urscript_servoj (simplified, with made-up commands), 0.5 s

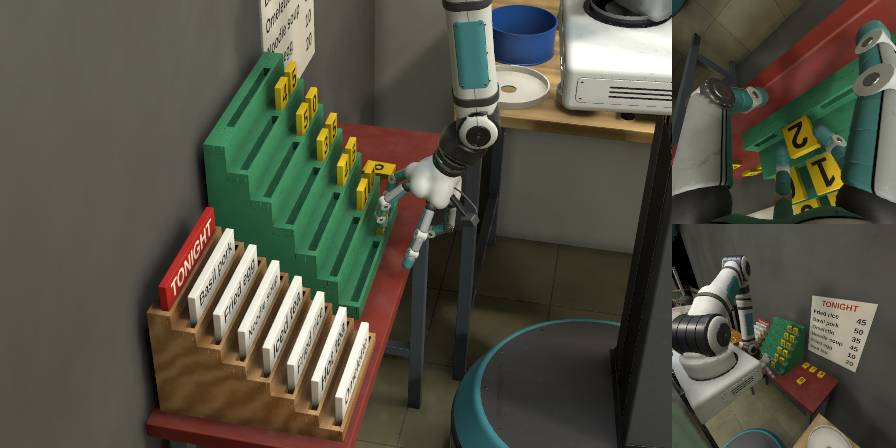R joints -36 56 133 34 -36 11, 411 158 45, 47 -6 -88, 87 -12 48, 68, tips 0 -40 146, 98 -32 140, 27 33 146, -27 34 146, -98 -32 140. Torso joints 779. Base. Camera 287 1773 1191, 12 -81 -58, -99 -14 -1
servoj([-0.6364, 0.9745, 2.3271, 0.5975, -0.6224, 0.1995])
rq_move(146)
set_thumb([0.000, -0.040, 0.146])
set_index([0.098, -0.032, 0.140])
set_middle([0.027, 0.033, 0.146])
set_ring([-0.027, 0.034, 0.146])
set_little([-0.098, -0.032, 0.140])
set_torso([0.779])
set_base([0.000, 0.000, 0.0000])

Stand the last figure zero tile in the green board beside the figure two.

servoj([-0.6727, 0.9360, 2.4155, 0.5587, -0.6249, 0.3221])
rq_move(91)
set_thumb([0.000, -0.059, 0.147])
set_index([0.112, -0.037, 0.130])
set_middle([0.035, 0.047, 0.146])
set_ring([-0.035, 0.048, 0.146])
set_little([-0.113, -0.036, 0.129])
